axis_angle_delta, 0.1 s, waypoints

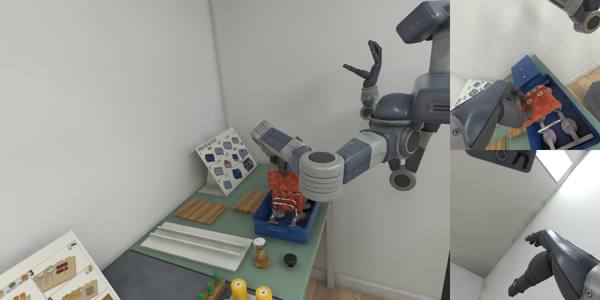R 328 -160 631, 66 13 74, -70 -27 66, 96, tips 15 -12 123, 21 106 124, 4 106 125, -13 107 122, -28 104 102. L 424 246 251, 3 -8 -100, -34 94 -8, 6, tips 16 -37 124, 15 -71 125, 6 -45 63, -10 -43 56, -22 -42 51. Base. Camera -155 993 694, 73 -60 -33, -66 -74 -13

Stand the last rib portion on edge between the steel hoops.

right position: 0.8 0.8 0.0; rotation: -0.47 0.60 0.65 0.7; thumb: 0.0 0.0 0.0; index: 0.0 0.0 0.0; ring: 0.0 0.0 0.0
left position: 0.6 0.7 -0.2; rotation: -0.80 0.60 0.04 0.4; gripper: 0.0; thumb: 0.1 -2.0 -0.8; index: 0.3 2.2 -0.6; middle: 0.0 0.0 0.0; ring: 0.0 0.0 0.0; little: 0.1 0.1 0.1
base: 0.1 0.1 0.0
